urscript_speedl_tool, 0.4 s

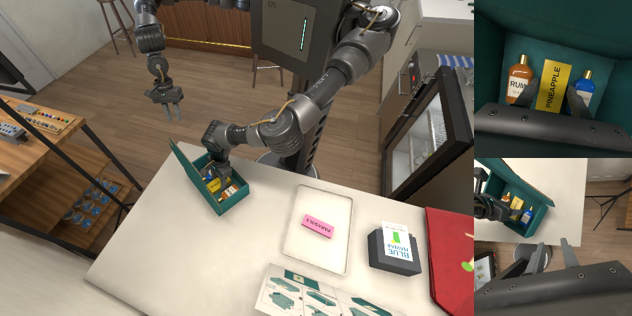R -306 604 668, 4 95 -29, -99 8 13, 30. L -148 815 483, -17 98 -13, -62 0 79, 57. Base. Camera 852, -7 80 59, 100 8 0

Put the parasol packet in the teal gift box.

speedl(in_tool([0.000, 0.000, 0.000, 0.00, 0.00, 0.00]), a=5) # right
rq_move(185) # right
speedl(in_tool([0.008, -0.066, -0.174, -0.04, 0.01, 0.17]), a=5) # left
rq_move(123) # left
set_base([0.000, 0.000, 0.000])
